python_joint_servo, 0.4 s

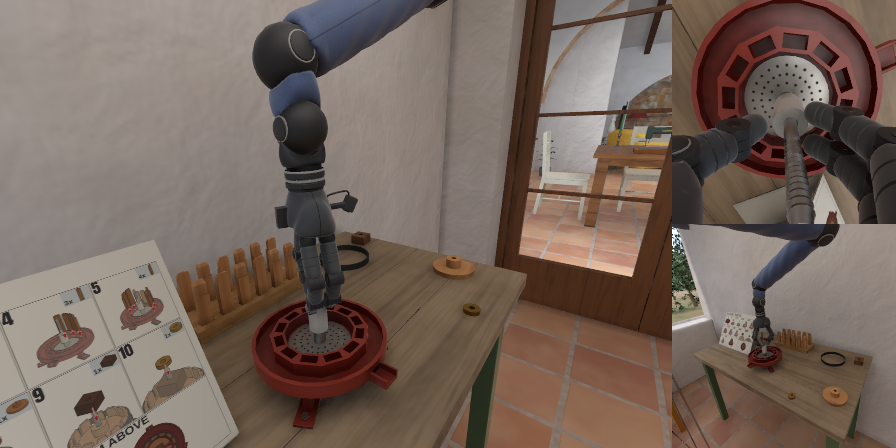R joints 85 51 -115 113 -64 -13 20, 615 -300 146, -1 1 -100, -65 76 2, 30, tips 0 -26 177, 15 26 178, -15 28 178. Torso joints 916. Base. Camera 427 132 418, 30 -90 -31, -95 -30 -5
arm.servo_j([1.487, 0.882, -2.012, 1.980, -1.118, -0.234, 0.351])
arm.gripper.move(0.030)
arm.move_thumb(0.000, -0.026, 0.177)
arm.move_index(0.015, 0.026, 0.178)
arm.move_middle(-0.015, 0.028, 0.178)
torso.move(0.916)
base.move(0.000, 0.000, 0.000)

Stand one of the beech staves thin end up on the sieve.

arm.servo_j([1.517, 0.764, -1.964, 1.870, -1.169, -0.141, 0.280])
arm.gripper.move(0.036)
arm.move_thumb(0.000, -0.030, 0.177)
arm.move_index(0.015, 0.028, 0.178)
arm.move_middle(-0.015, 0.029, 0.178)
